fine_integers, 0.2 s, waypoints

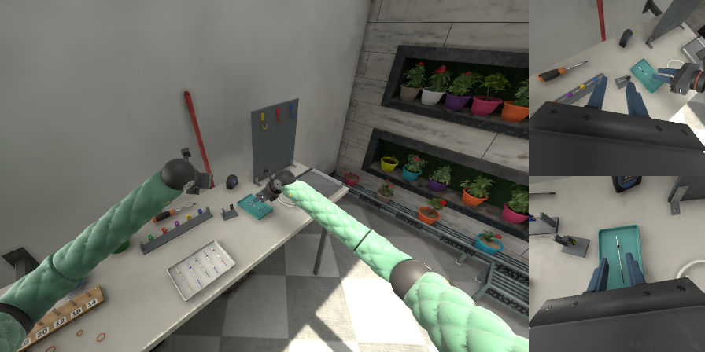R 927 73 73, 37 54 -75, 82 -57 0, 30. L 782 260 256, 72 0 -70, 0 -100 0, 34. Camera 153 7 739, 82 4 -57, 5 -100 0
92705,7291,7340,-23659,-12430,-8870,3041,78152,25966,25571,-28924,27,-12224,3371

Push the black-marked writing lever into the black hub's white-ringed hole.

92892,7510,6940,-23664,-12409,-8904,1441,78148,25974,25571,-28926,25,-12220,3371
